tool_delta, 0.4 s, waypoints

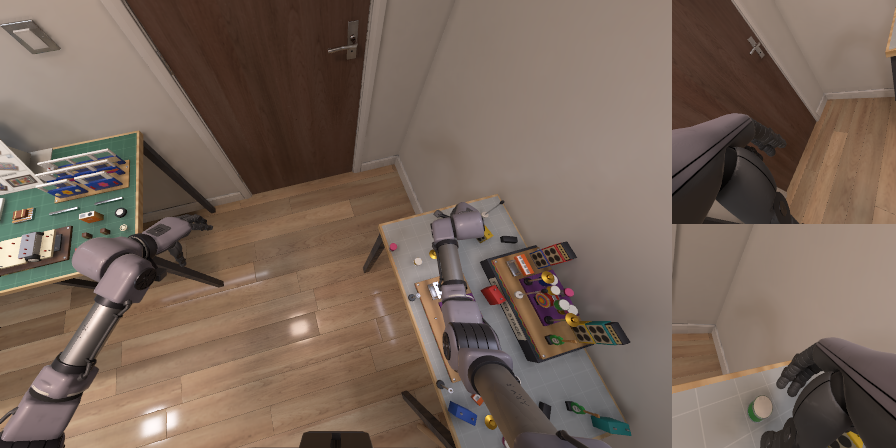R 413 845 340, 0 100 -1, 60 1 80, 48, tips 15 15 125, 23 78 126, 5 78 125, -11 40 66, -27 38 59. L -392 677 204, 0 100 0, -38 0 -93, 96, tips 15 12 123, 26 -105 124, 5 -106 125, -16 -106 122, -40 -102 103. Base. Head 0 69. Camera 1707, 0 93 36, 100 0 0

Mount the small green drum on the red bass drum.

R508512516499500499501t500500500i500500500m500499500r500500499l500500500 L500500500501499501500t500500500i500500500m500500500 B500500500
